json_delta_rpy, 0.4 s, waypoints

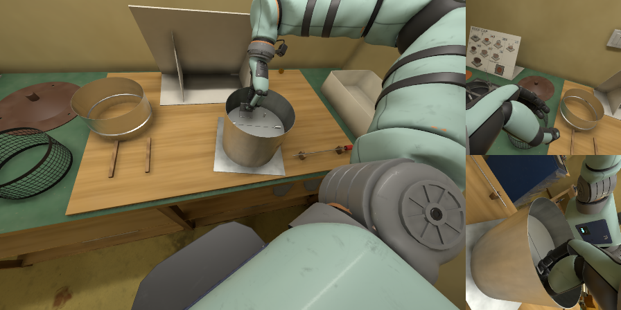R 418 -296 131, 12 23 -97, -92 39 -2, 0, tips 13 33 103, 18 44 103, 3 42 104. L 454 233 284, 11 -74 -66, -93 -31 20, 27, tips 12 -20 105, 17 -59 105, 3 -59 105. Base. Head -32 49. Camera 160 -41 434, 39 -35 -85, -52 -84 11

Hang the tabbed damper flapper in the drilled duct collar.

{"right": {"position": {"x": 1.1, "y": -0.2, "z": -0.8}, "rotation": {"roll": -2.0, "pitch": -3.1, "yaw": 0.0}, "grip": 0.06, "thumb": {"thumb_x": 0.1, "thumb_y": -3.8, "thumb_z": 0.2}, "index": {"index_x": -0.1, "index_y": 4.0, "index_z": 0.3}, "middle": {"middle_x": 0.1, "middle_y": 3.9, "middle_z": 0.3}}, "left": {"position": {"x": 0.5, "y": 0.0, "z": -0.1}, "thumb": {"thumb_x": 0.0, "thumb_y": -0.1, "thumb_z": 0.0}, "index": {"index_x": -0.1, "index_y": -0.5, "index_z": -0.7}, "middle": {"middle_x": 0.0, "middle_y": -0.1, "middle_z": 0.0}}, "head": {"pan": 0.1, "tilt": 0.0}}
